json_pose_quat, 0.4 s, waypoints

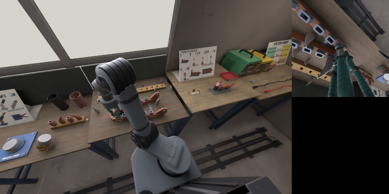R 430 257 102, 1 -1 -100, -99 15 -1, 26. Base. Camera 15 148 728, 62 -17 -76, -27 -96 0
{"arm": {"position": [0.430, 0.257, 0.102], "rotation": [0.000, -0.651, 0.759, -0.008], "gripper": 0.026}, "base": [0.000, 0.000, 0.000]}

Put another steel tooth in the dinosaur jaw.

{"arm": {"position": [0.430, 0.257, 0.092], "rotation": [0.000, -0.651, 0.759, -0.009], "gripper": 0.000}}
